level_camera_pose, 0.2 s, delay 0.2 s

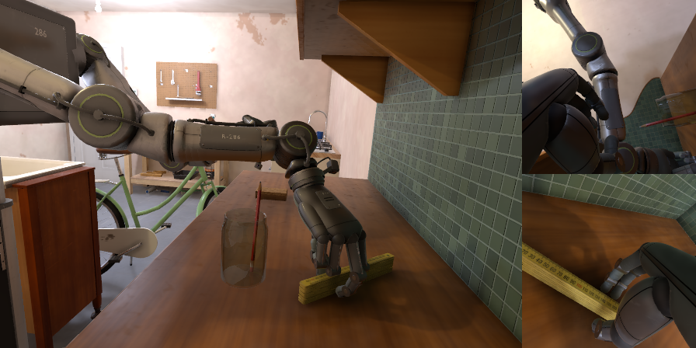R 141 284 490, 0 100 0, 53 0 -84, 40, tips 18 27 148, 28 84 149, 8 84 149, -12 48 78, -25 47 71. L -1 104 711, 37 18 -91, 88 26 40, 14, tips 21 -33 128, 20 -78 130, 8 -52 88, -11 -48 78, -25 -47 71. Camera 310, 1 21 98, 100 -5 0
R535571373500600500553500416040t500500500i500500500m500500500r500500500l500500500 L500526428537518409588526540014t500500500i500500500m500500500r500500500l500500500

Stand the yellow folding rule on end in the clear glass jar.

R535571372500600500553500415038t500501500i500498500m500498500 L500526428537518409588525540014
